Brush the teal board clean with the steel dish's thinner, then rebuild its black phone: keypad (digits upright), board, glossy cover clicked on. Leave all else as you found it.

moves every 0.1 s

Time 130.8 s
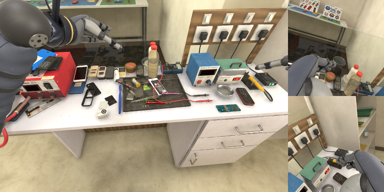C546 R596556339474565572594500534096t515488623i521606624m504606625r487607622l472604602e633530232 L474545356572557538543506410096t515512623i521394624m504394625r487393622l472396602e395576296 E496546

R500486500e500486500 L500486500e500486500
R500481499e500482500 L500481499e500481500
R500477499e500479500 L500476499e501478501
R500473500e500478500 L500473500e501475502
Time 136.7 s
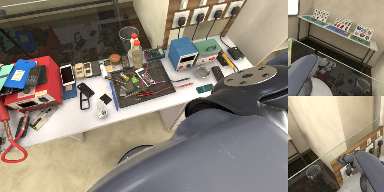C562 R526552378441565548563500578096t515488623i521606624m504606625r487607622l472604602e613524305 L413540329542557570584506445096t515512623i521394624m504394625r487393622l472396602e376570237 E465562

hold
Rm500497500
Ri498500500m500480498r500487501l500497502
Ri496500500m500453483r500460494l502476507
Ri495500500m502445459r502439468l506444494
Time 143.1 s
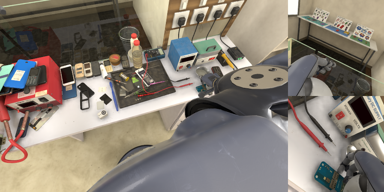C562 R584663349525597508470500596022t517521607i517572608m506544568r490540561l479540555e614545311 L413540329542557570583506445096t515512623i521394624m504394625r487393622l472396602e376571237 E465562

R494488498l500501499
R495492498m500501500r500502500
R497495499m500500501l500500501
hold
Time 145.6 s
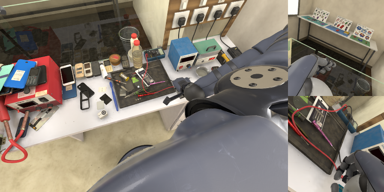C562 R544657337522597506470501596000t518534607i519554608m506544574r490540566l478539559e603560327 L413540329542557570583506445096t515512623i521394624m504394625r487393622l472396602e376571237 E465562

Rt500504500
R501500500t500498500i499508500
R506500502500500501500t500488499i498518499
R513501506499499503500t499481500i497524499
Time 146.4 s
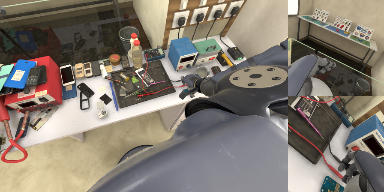C562 R558658343513599504467500594028t515517607i516577607m506544574r490540566l478539559e612548316 L413540329542557570583506445096t515512623i521394624m504394625r487393622l472396602e376571237 E465562

R528504510498498506500
R518502507498499504500
R508501504
R502500501
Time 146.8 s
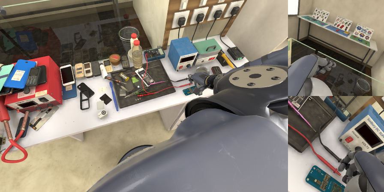C562 R566659347507600502464501593029t516517607i516577607m506544574r490540566l478539559e614544311 L413540329542557570583506445096t515512623i521394624m504394625r487393622l472396602e376571237 E465562

hold
hold
R499503500500499501500
R498507500
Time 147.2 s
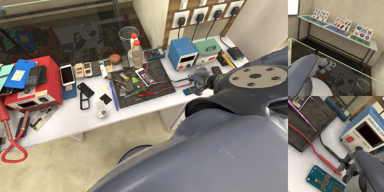C562 R566660347506600502464500593029t516517607i516577607m506544574r490540566l478539559e614544311 L413540329542557570584506445096t515512623i521394624m504394625r487393622l472396602e376571237 E465562

R497510500500500502500
R497512499500500502500
R498511499500499502500
R499509499
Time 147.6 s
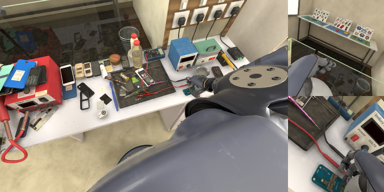C562 R565665346503600502463499593029t516517607i516577607m506544574r490540566l478539559e612548314 L413540329542557570584506445096t515512623i521394624m504394625r487393622l472396602e376571237 E465562

R499506499
R500504499
R501504498
R501505497
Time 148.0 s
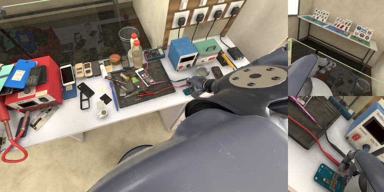C562 R565666346503600503463498593028t516517607i516577606m506544574r490540566l478539559e612549316 L413540329542557570583506445096t515512623i521394624m504394625r487393622l472396602e376571237 E465562

Ri499501501
Ri499501502
Ri499502502
hold
Ri499502502
Rt501504500i500497502
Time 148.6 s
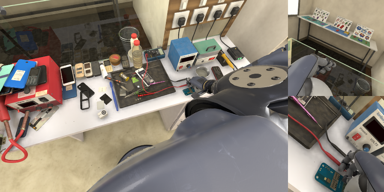C562 R565667346503600503463498593029t516517607i516577607m506544574r490540566l478539559e612549316 L413540329542557570584506445096t515512623i521394624m504394625r487393622l472396602e376571237 E465562

R499502499t501505500i500496501
R498501498i501495501
Rt501503500i501495500
Ri501495500
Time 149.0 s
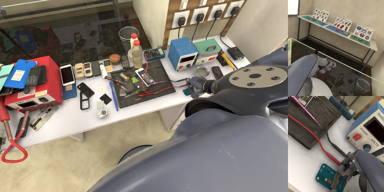C562 R564666345503600503463498593021t517522607i517572608m506544574r490540566l478539559e611549316 L413540329542557570584506445096t515512623i521394624m504394625r487393622l472396602e376571237 E465562

Rt500502500i500495500
Ri501495500
Rt500503500i500495500
Rt500500499i500499499
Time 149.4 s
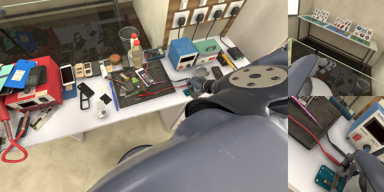C562 R564666345503600503463499593018t517523607i517568608m506544574r490540566l478539559e612549316 L413540329542557570584506445096t515512623i521394624m504394625r487393622l472396602e376571237 E465562

Rt501503498i501497498m500500498r500500498l501501498
Rt501504498i501496498m500500497r500500497l501501497
R500501500t500504499i500496499m500500497
Rt500504500i500497500m500500497r500500497l501500498
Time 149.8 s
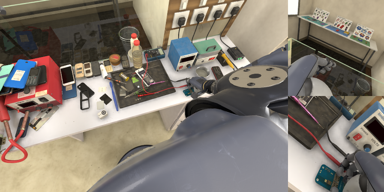C562 R564666345503600502463499593013t517526605i518564606m506544571r490540563l479540557e611549316 L413540329542557570583506445096t515512623i521394624m504394625r487393622l472396602e376571237 E465562

Ri500497500m500500497r500500497l501500498
Rt500503500i500497500m500500497l500500498
Rt500503500i500497500m500500497r500500497l500500498
Rt500503500i500497500
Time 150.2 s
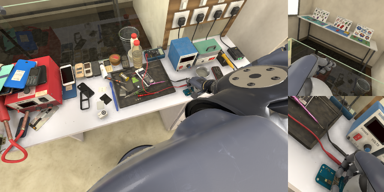C562 R564667345503600502463499593007t517530605i518560606m506544568r491540560l479540554e612549316 L413540329542557570583506445096t515512623i521394624m504394625r487393622l472396602e376571237 E465562

Ri500499500r500500499
R500501500t501499500i500502501m500500502r500500502l500500502
R502501499t500498501i499505502r499500506l500500505
R504501498t500497501i499506502m500500507
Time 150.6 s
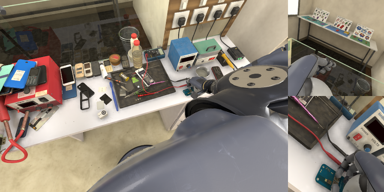C562 R565667345503600502463499593006t517531605i518561606m506544568r490540562l479539556e612549316 L413540329542557570583506445096t515512623i521394624m504394625r487393622l472396602e376571237 E465562

R507501498i499505502r500500504l500500504
R510502498i499504502m500499503r500500502
R512502499m500500502
R513502501m500500501
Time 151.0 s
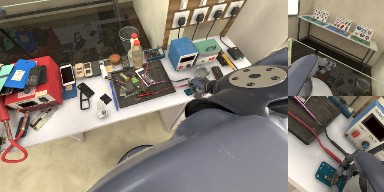C562 R568666345503600502463499593010t517529606i518565607m506543574r490540566l479539560e612548315 L413540329542557570583506445096t515512623i521394624m504394625r487393622l472396602e376571237 E465562

R514502502i499503502
R514502502
R512502502
R510502502
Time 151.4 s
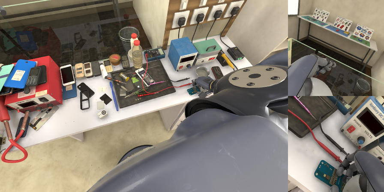C562 R573666346503600502463499593010t517529606i518565607m506543574r490540566l479539560e613546313 L413540329542557570583506445096t515512623i521394624m504394625r487393622l472396602e376571237 E465562

R506502501i499502502
hold
R501500500i499501502
R501496500
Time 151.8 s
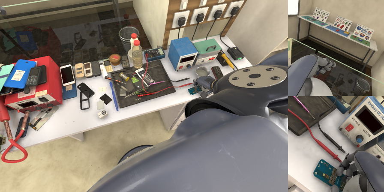C562 R574666346503600502463499593011t517529606i517566608m506543574r490540566l479539560e614546313 L413540329542557570584506445096t515512623i521394624m504394625r487393622l472396602e376571237 E465562

R501496500
Ri500499500
Ri500498499
hold
Rt500499500i500501499
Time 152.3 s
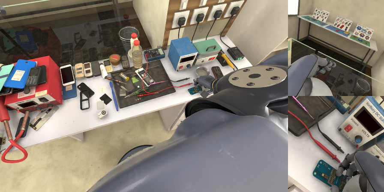C562 R574665346503600502463499593011t517529606i517565608m506543574r490540566l479539560e614545312 L413540329542557570584506445096t515512623i521394624m504394625r487393622l472396602e376571237 E465562

Rt499490501i499510499
Rt498490500i499512499
Rt498490501
Rt500495500
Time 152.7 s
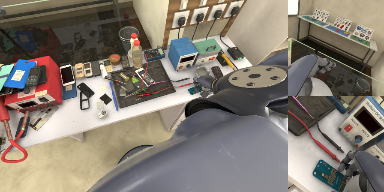C562 R574665346503600502463499593027t515518607i516577607m506543574r490540566l479539560e614545312 L413540329542557570583506445096t515512623i521394624m504394625r487393622l472396602e376571237 E465562

hold
hold
R501500502
R501500504
R501501506499501501500
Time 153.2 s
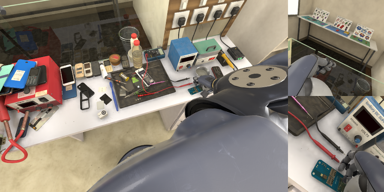C562 R575665347503600502463499593029t516516607i516577607m506543574r490540566l479539560e614545312 L413540329542557570583506445096t515512623i521394624m504394625r487393622l472396602e376571237 E465562

R501502507
R501502505499501501500
R501503502
R501503499
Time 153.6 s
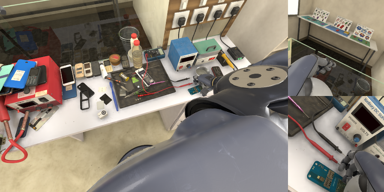C562 R575666349502600500465500594029t516516607i516577607m506543574r490540566l479539560e614546312 L413540329542557570583506445096t515512623i521394624m504394625r487393622l472396602e376571237 E465562

R500504498
R500503498
hold
R501500500
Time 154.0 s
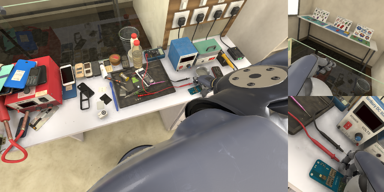C562 R575667348502600500465500594029t516516607i516577607m506543574r490540566l479539560e613546313 L413540329542557570584506445096t515512623i521394624m504394625r487393622l472396602e376571237 E465562

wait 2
R500500500
Rt500505500i500495501
hold
R500501500i500495500
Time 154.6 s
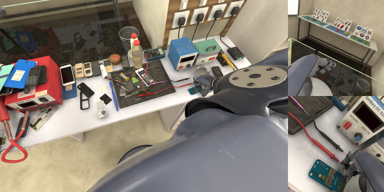C562 R575667348502600500465500594023t516520607i516573608m506543574r490540566l479539560e613546313 L413540329542557570584506445096t515512623i521394624m504394625r487393622l472396602e376571237 E465562

Rt501503500i501495500
Ri501495500
Rt500499500i500499500
Rt499502499i500497499m500500498r500500498l500500498
Rm500500497r500500497l501500497
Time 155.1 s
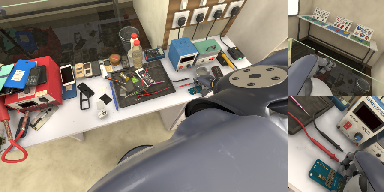C562 R575667348502600501465500594022t516520607i517571607m506543573r490540565l478539559e613546313 L413540329542557570583506445096t515512623i521394624m504394625r487393622l472396602e376571237 E465562

Rt501505499i501495499m500500497r500500497
Rt501504499m500500497r500500497l501501497
Rm500500497r500500497
Rm500500497r500500497l500500498
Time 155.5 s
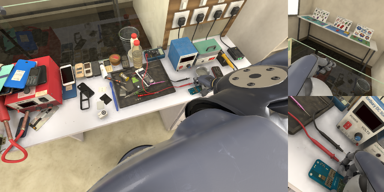C562 R575667348502600500465500594021t517521606i517571608m506543569r490540561l479540555e613546313 L413540329542557570584506445096t515512623i521394624m504394625r487393622l472396602e376571237 E465562

Rm500500497r500501498l500500498
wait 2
Rt500503499m500501499r500501499l500501499
hold
R500499500
R500497500
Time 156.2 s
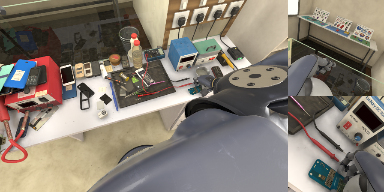C562 R576667348502600500465500594021t517521607i517571608m506544566r490542559l478541553e613546313 L413540329542557570584506445096t515512623i521394624m504394625r487393622l472396602e376571237 E465562

R499494500
R498491499
R497489497
R496489496
